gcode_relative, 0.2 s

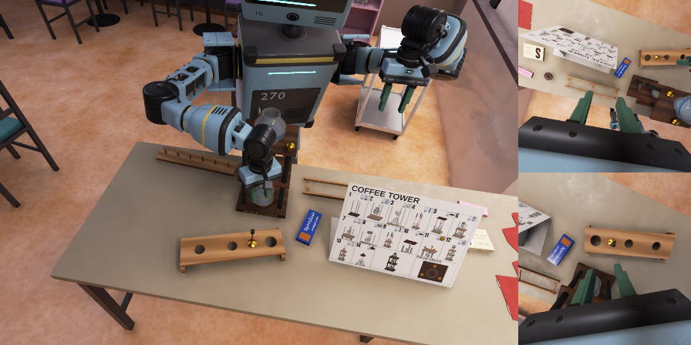R 518 -164 275, 8 3 -100, 30 -95 -1, 34. L 449 199 529, 14 -4 -99, -26 -96 0, 42. Base. Camera 1057 -285 993, -66 14 -74, 15 99 5

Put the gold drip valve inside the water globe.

T1 G91 G1 X12.8 Y-12.1 Z-41.3 A-0.5 B0.1 C-0.9 S34.4
